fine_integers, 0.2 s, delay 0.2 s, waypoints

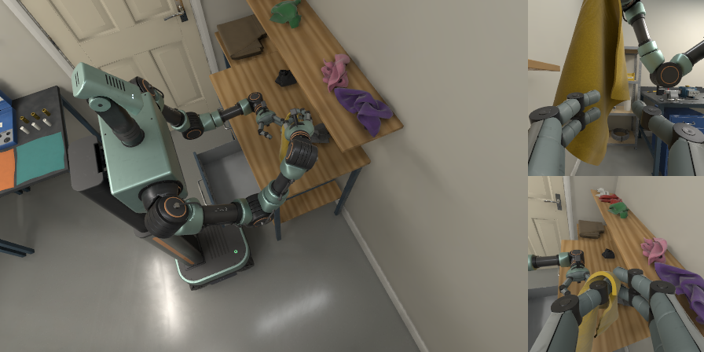R 555 -49 1329, 34 83 -44, 93 -24 26, 0, tips 0 -7 146, 12 5 147, -12 5 147. L 514 58 1102, 2 -97 23, -100 -3 -2, 37, tips 0 28 145, 12 -27 147, -12 -26 146. Base. Camera 274 -607 2148, 11 43 -90, 93 -36 -6
55545,-4853,132921,-17267,-15794,-13157,0,0,-685,14573,1151,452,14739,-1151,467,14683,51439,5799,110160,10453,-10426,13420,3735,0,2788,14543,1152,-2679,14673,-1151,-2635,14628,0,0,0

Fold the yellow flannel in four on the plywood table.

55576,-4636,132952,-17258,-15797,-13149,0,0,1667,13217,1151,-1496,13702,-1151,-1310,13734,51392,5337,110385,10122,-10085,13201,3728,0,2799,14539,1151,-2690,14667,-1151,-2646,14622,-5,33,1
